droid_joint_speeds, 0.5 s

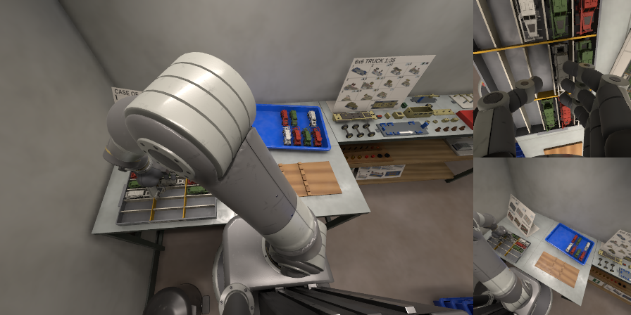R joints -67 25 -9 112 -16 47 61, 343 424 98, 12 -2 -99, 98 -18 12, 29, tips 0 -28 175, 30 25 178, 0 25 178, -30 25 178. Torso joints 695. Base. Head -5 57. Camera 10 152 770, 54 -4 -84, -8 -100 0

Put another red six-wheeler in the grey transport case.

[0.26, -0.29, -0.20, 0.46, 0.11, -0.17, 0.11, 0.81, 0.000, 0.000, 0.000, 0.000, 0.000, 0.000, 0.000, 0.000, 0.000, 0.000, 0.000, 0.000, 0.000, 0.000, 0.000, 0.000, 0.00, 0.00]
